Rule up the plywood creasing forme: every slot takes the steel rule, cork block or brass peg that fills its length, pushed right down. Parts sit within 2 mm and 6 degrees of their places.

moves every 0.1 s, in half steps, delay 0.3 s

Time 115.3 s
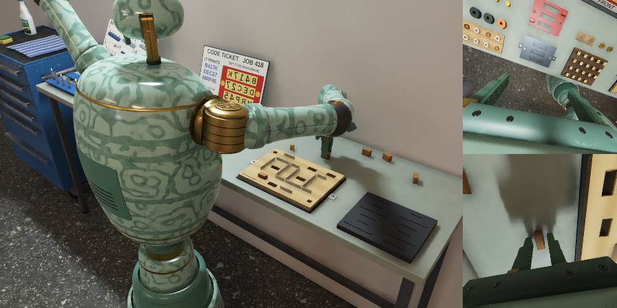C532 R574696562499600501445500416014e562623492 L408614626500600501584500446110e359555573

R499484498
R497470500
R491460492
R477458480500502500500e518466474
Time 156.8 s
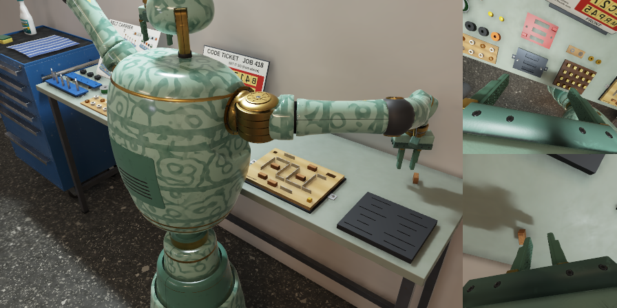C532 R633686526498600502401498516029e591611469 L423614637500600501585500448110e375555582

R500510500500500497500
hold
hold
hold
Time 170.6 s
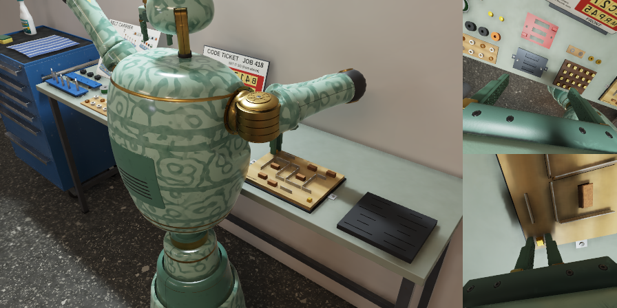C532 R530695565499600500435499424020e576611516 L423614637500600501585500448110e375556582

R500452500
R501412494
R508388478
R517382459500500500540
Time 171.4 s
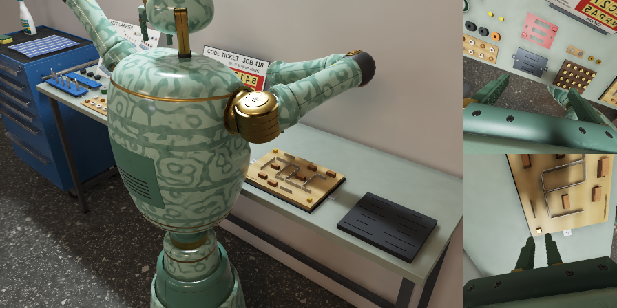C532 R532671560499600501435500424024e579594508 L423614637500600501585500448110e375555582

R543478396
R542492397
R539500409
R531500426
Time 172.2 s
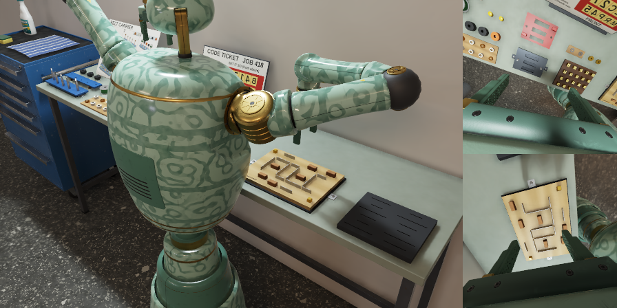C532 R549655521499600501435500424080e587590459 L423614637500600501585500448110e375556582

hold
R499500498
hold
hold
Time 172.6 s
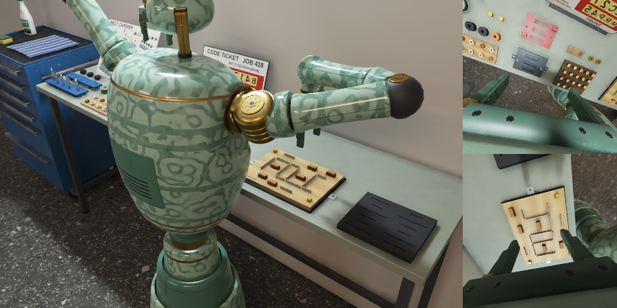C532 R551655518500600500435500424080e587591455 L423614637500600501585500448110e375555582

hold
hold
hold
hold
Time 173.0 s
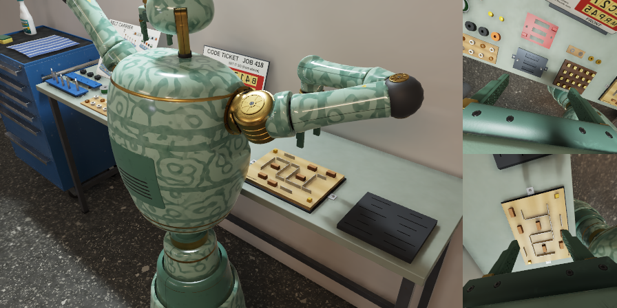C532 R550655518500600500435500424080e587591455 L423614637500600501585500448110e375555582

hold
hold
hold
hold
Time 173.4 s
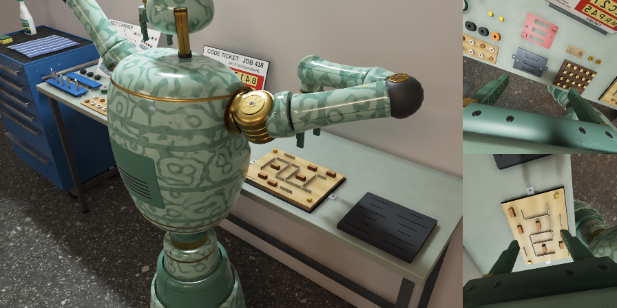C532 R550655518500600500435500424080e587591455 L423614637500600501585500448110e375555582

done
